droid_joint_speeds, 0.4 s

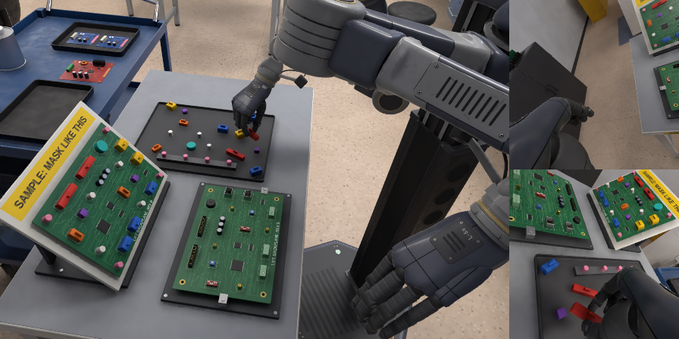R joints 28 -24 8 123 33 -78 -56, 302 -254 64, 0 0 -100, 93 36 0, 3, tips 15 33 125, 16 59 126, 6 44 72, -10 41 64, -21 40 58. L joints -11 104 84 127 -72 -102 -114, 328 382 308, 0 0 -100, -100 0 0, 96, tips 15 12 123, 21 -106 124, 4 -106 125, -13 -107 122, -28 -104 102. Torso joints 708. Base. Camera 596 540 751, -26 -66 -70, -94 33 4

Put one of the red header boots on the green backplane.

[-0.20, 0.23, -1.26, -0.13, -1.44, 0.43, 1.89, 0.99, 0.000, 0.000, 0.000, 0.000, 0.000, 0.000, 0.000, 0.000, 0.000, 0.000, 0.000, 0.000, 0.000, 0.000, 0.000, 0.00, 0.00, 0.00, 0.00, 0.00, 0.00, 0.00, 0.00, 0.000, 0.000, 0.000, 0.000, 0.000, 0.000, 0.000, 0.000, 0.000, 0.000, 0.000, 0.000, 0.000, 0.000, 0.000, 0.000, 0.000, 0.000, 0.000]
